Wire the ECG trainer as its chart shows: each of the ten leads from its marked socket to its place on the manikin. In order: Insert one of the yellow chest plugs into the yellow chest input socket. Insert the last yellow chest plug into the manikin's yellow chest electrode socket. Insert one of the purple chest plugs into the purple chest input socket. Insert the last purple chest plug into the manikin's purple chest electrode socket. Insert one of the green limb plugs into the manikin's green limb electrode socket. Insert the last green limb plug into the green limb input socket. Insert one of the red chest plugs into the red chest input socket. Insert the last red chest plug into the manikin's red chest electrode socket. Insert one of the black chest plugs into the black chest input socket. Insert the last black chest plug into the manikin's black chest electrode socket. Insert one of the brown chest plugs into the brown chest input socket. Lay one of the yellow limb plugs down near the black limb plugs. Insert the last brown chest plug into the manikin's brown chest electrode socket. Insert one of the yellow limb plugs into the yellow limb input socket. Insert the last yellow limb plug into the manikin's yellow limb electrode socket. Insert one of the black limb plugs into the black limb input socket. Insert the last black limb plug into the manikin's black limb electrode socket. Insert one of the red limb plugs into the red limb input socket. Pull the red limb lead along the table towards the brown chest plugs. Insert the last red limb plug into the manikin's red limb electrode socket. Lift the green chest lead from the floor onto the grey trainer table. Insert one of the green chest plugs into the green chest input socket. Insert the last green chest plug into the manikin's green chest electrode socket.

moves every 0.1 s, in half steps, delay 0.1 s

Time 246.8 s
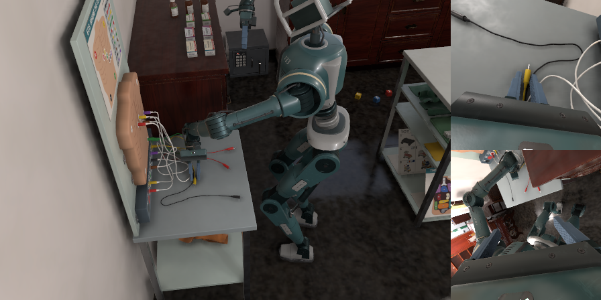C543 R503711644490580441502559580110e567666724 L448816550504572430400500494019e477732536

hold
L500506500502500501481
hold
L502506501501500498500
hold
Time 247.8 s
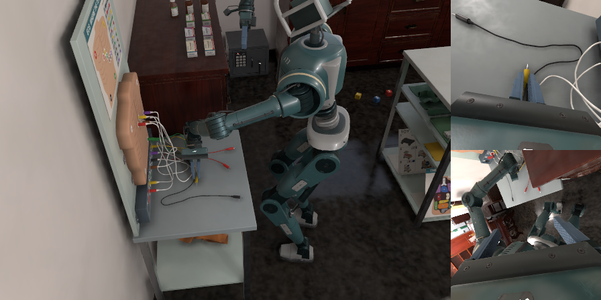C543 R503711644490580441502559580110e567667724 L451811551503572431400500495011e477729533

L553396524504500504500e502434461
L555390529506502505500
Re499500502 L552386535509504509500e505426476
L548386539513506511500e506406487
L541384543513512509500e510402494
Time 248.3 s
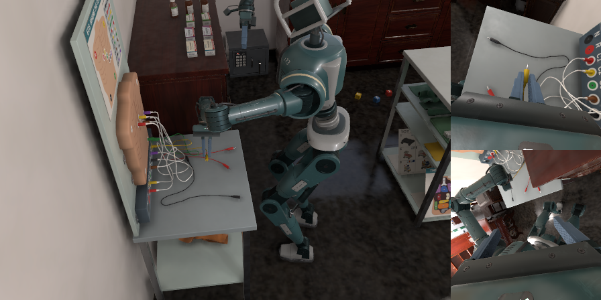C543 R503711644490580441502559580110e567667724 L465780559493578438400491500011e478709525

L532386547515520505500e515404501
L522386549515532501500e522406500
L513386551513544500500e526416497
L499392551512554499500e532418498
L485398553510562498500e533428496
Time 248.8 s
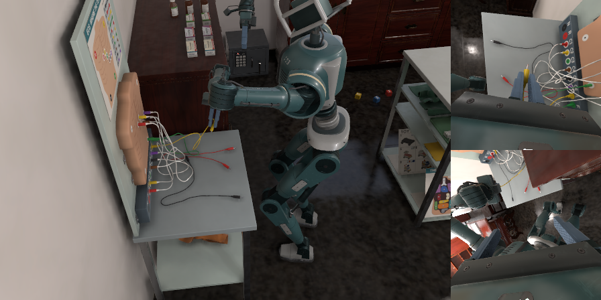C543 R503711644490580441502559580110e567667724 L469753571474584453405488530011e484685525

L472406551503566499500
L463410548499572502500
L449416544493572505500
L439422541489572508500
L429430539484570510500e513486493
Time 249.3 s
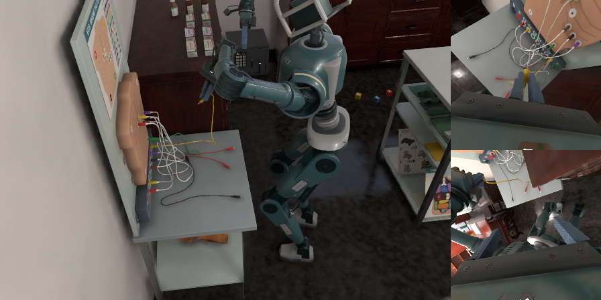C543 R503711644490580441502559580110e567667724 L456728585448582477447490584011e489677522

L416432534483568512500e511490492
L403442528482560513500e498506495
L389452521484550514500
L378468511488534512500
L377480501494518508500
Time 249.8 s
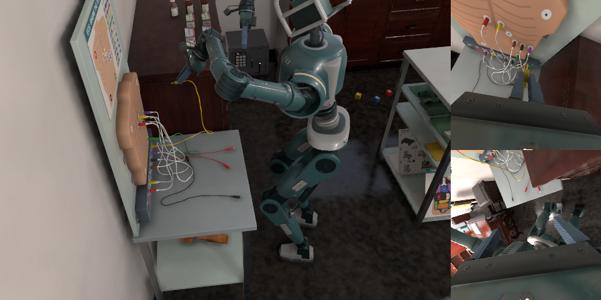C543 R503711644490580441502559580110e567667724 L432716590434575492487499599011e489678522

L386492497497508505500
L401500493
L426502492
L453502495e494502517
L477502497
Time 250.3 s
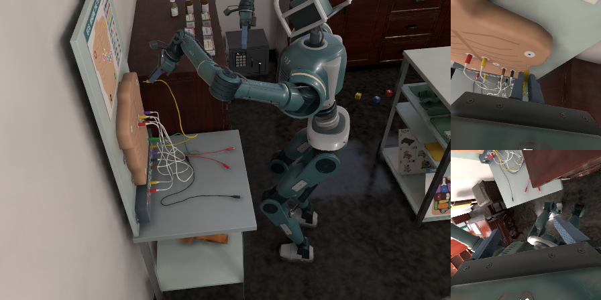C543 R503711644490580441502559580110e567667724 L409715589433574494491500600011e484682528

hold
L498502499
hold
hold
hold
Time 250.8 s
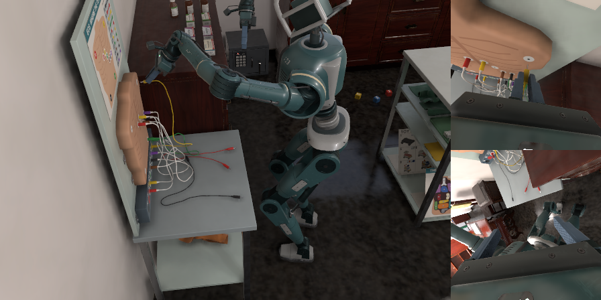C543 R503711644490580441502559580110e567667724 L408715589433574494491500600011e484681529

L498500499
L494500499499498502500
L489502499
L489502499
L489500499
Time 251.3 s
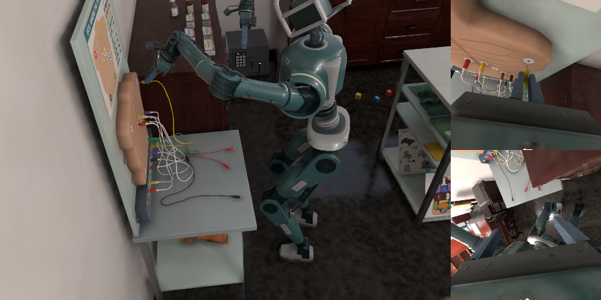C543 R503711644490580441502559580110e567667724 L406716589432573493490500599011e484682530

L489500499
L489500499
L489500499
L485500499
L481500497
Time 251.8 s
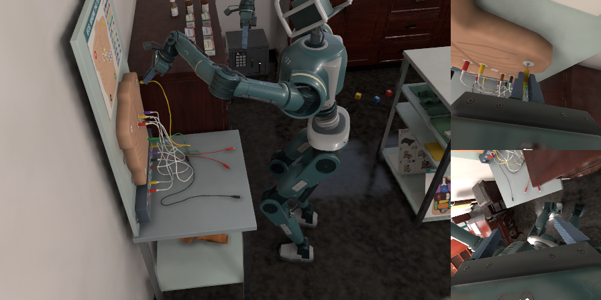C543 R504711643490580441502559580110e567667724 L405715589433574493490500599011e483682531

L477502497
L473504496
L471506495
L470506496
L470506496
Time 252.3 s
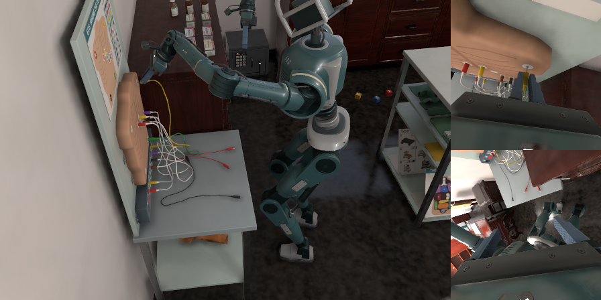C543 R503711644490580441502559580110e567667724 L402715589433574493490500599011e483683532

L479506496
L481502497
hold
L486504497
L490504497
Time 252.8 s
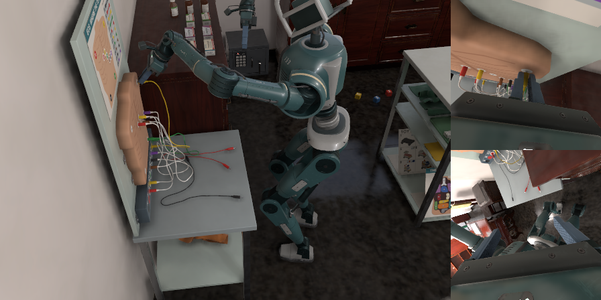C543 R504711644490580441502559580110e567667724 L401715589433574493490500599011e482683533

L496504498
L501504498
L504504500
hold
hold
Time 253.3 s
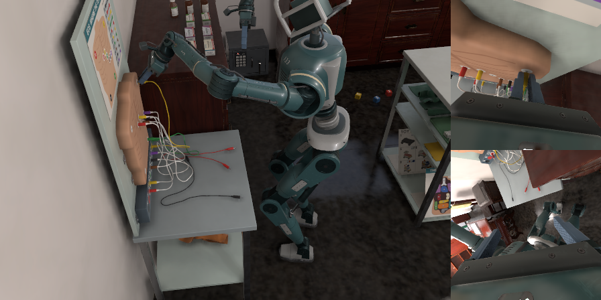C543 R503711644490580441502559580110e567667724 L401715589432573493490500599011e483683532

hold
hold
L503502499
L500502500500500500510
L500502500500498500506
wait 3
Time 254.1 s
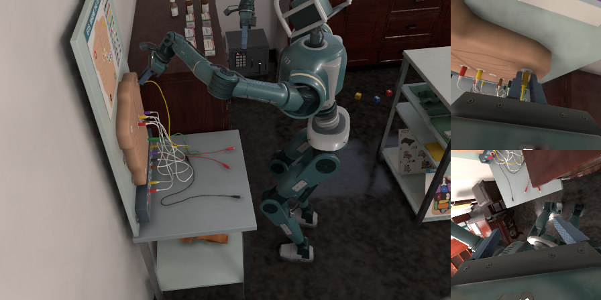C543 R503711644490580441502559580110e567667724 L401716589432573493489500599017e483683532

L503500499500502500500
L506502501500502500483
L506500501
hold
hold
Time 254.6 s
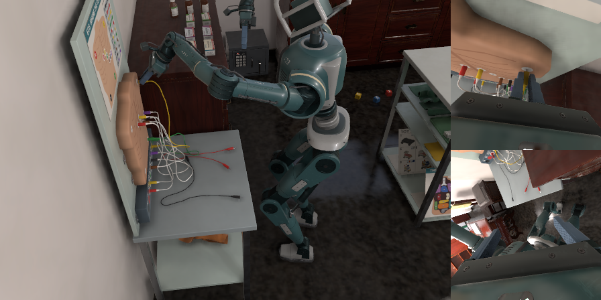C543 R503711644490580441502559580110e567667724 L402716589432573493490500599011e483683531

hold
L496500498
L492500498
L487500498499500502500
L483500498
L479500496
L475500496
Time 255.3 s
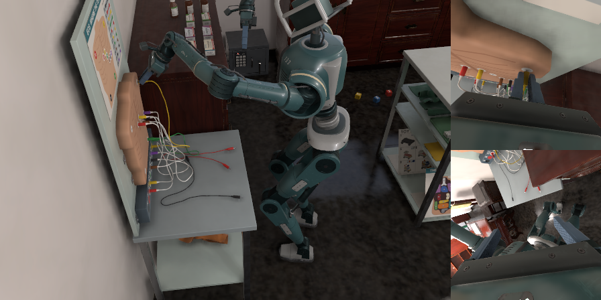C543 R504711644490580441502559580110e567667724 L401716589432573493490500599011e482684532

L475500496
L497502501500500500500
hold
hold
hold
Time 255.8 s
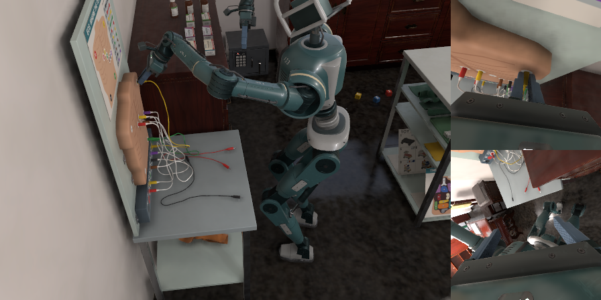C543 R503711644490580441502559580110e567667724 L400716589433574493490500599011e482684533

hold
hold
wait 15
L497502501500500500510
L497502501500500500508
hold
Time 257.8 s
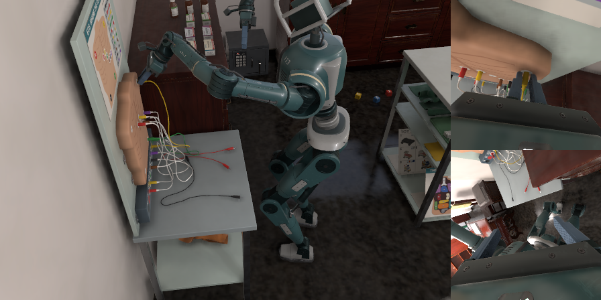C543 R503711644490580441502559580110e567667724 L400716589433574493490500599019e482684533

L507490499
L520474501
L540470504
L566478506
L597492508e523480462
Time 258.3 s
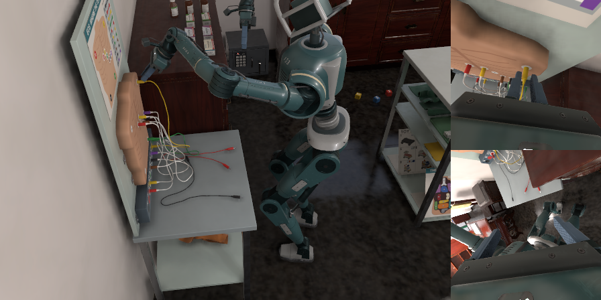C543 R503711644490580441502559580110e567667724 L408711589432573493490501600019e484681529

L622502507501500498500e528478458
L631520501506492492500e526486457
L628540490514482485500e520500461
L614558478525468477500e515512461
L599570467529456472500e512522459
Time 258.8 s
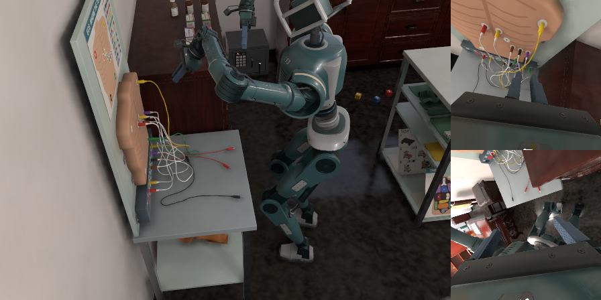C543 R503711644490580441502560580110e567667724 L442719587442581493474490596019e490679518

L586578458531446469500e509530455
L576584451532440467500e510538453
L567588446529436468500e512540453
L561588445525434468500e516540454
L556584445520432468500
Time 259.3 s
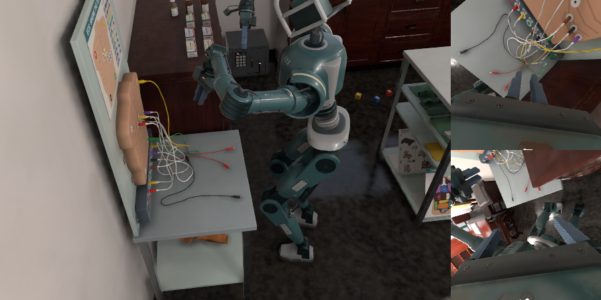C543 R503711644490580441502559580110e567667724 L461741573471595491424483562019e494688506

L552584441516430468500
L548584439511430470500
L546584438506428470500
L543582436502426470500
L539582435497426470500
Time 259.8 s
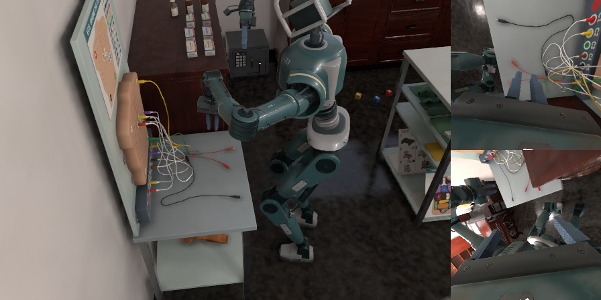C543 R503711644490580441502559580110e567667724 L473763557505599489400505500019e500701495

L538580436492428471500e525532472
L536578437487428471521e522524478
L533578438483428471500
L530578439478428471500
L528580438471428472500
